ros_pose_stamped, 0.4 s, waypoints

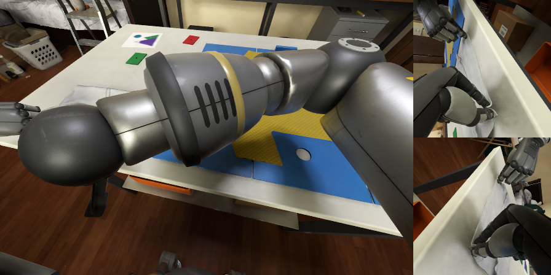R 510 227 813, 47 -5 -88, 11 99 0, 0, tips 11 33 106, 14 45 106, 5 36 63, -8 34 55, -18 33 50. L 508 437 812, 56 13 -82, -22 97 0, 0, tips 12 -32 105, 14 -45 106, 5 -37 63, -8 -34 55, -18 -33 50. Head 12 57. Camera 389 14 1084, 53 12 -84, 21 -98 0
right_pose: {position: {x: 0.5099, y: 0.2272, z: 0.8126}, orientation: {x: 0.053, y: 0.969, z: -0.012, w: 0.242}}
right_gripper: {position: 0.0000}
right_thumb: {thumb_x: 0.0109, thumb_y: 0.0329, thumb_z: 0.1060}
right_index: {index_x: 0.0136, index_y: 0.0451, index_z: 0.1059}
right_middle: {middle_x: 0.0052, middle_y: 0.0363, middle_z: 0.0626}
right_ring: {ring_x: -0.0085, ring_y: 0.0342, ring_z: 0.0553}
right_little: {little_x: -0.0181, little_y: 0.0331, little_z: 0.0497}
left_pose: {position: {x: 0.5080, y: 0.4366, z: 0.8121}, orientation: {x: -0.106, y: 0.948, z: 0.035, w: 0.299}}
left_gripper: {position: 0.0000}
left_thumb: {thumb_x: 0.0123, thumb_y: -0.0318, thumb_z: 0.1049}
left_index: {index_x: 0.0137, index_y: -0.0448, index_z: 0.1057}
left_middle: {middle_x: 0.0053, middle_y: -0.0367, middle_z: 0.0626}
left_ring: {ring_x: -0.0085, ring_y: -0.0340, ring_z: 0.0555}
left_little: {little_x: -0.0176, little_y: -0.0328, little_z: 0.0496}
head: {pan: 0.213, tilt: 0.995}

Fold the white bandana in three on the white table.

right_pose: {position: {x: 0.5117, y: 0.2285, z: 0.8181}, orientation: {x: 0.053, y: 0.975, z: -0.015, w: 0.216}}
right_thumb: {thumb_x: 0.0138, thumb_y: 0.0514, thumb_z: 0.0999}
right_index: {index_x: 0.0166, index_y: 0.0283, index_z: 0.0990}
right_middle: {middle_x: 0.0052, middle_y: 0.0363, middle_z: 0.0596}
right_ring: {ring_x: -0.0085, ring_y: 0.0342, ring_z: 0.0533}
right_little: {little_x: -0.0176, little_y: 0.0331, little_z: 0.0477}
left_pose: {position: {x: 0.5096, y: 0.4360, z: 0.8170}, orientation: {x: -0.106, y: 0.957, z: 0.039, w: 0.267}}
left_thumb: {thumb_x: 0.0128, thumb_y: -0.0409, thumb_z: 0.1037}
left_index: {index_x: 0.0147, index_y: -0.0395, index_z: 0.1046}
left_middle: {middle_x: 0.0053, middle_y: -0.0367, middle_z: 0.0627}
left_ring: {ring_x: -0.0086, ring_y: -0.0343, ring_z: 0.0551}
left_little: {little_x: -0.0173, little_y: -0.0329, little_z: 0.0498}
